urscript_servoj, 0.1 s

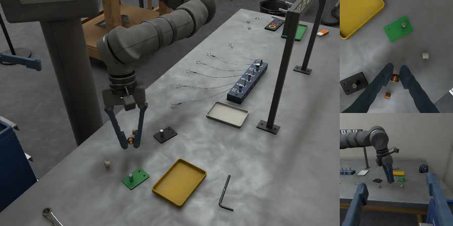R joints 34 59 -58 136 13 -18 -134, 466 -38 1050, 56 82 -7, 82 -55 15, 124. L joints 69 43 -72 95 -146 105 14, 604 232 898, 21 -1 -98, -4 -100 0, 13. Camera 1202 269 1486, -76 9 -64, 13 99 -2
servoj([0.5961, 1.0233, -1.0051, 2.3712, 0.2304, -0.3109, -2.3369]) # right
rq_move(0) # right
servoj([1.2122, 0.7448, -1.2646, 1.6634, -2.5565, 1.8255, 0.2520]) # left
rq_move(227) # left

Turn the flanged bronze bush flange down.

servoj([0.5956, 1.0229, -1.0047, 2.3716, 0.2303, -0.3126, -2.3363]) # right
servoj([1.1392, 0.8213, -1.2171, 1.7897, -2.5882, 1.6481, 0.2298]) # left
rq_move(230) # left
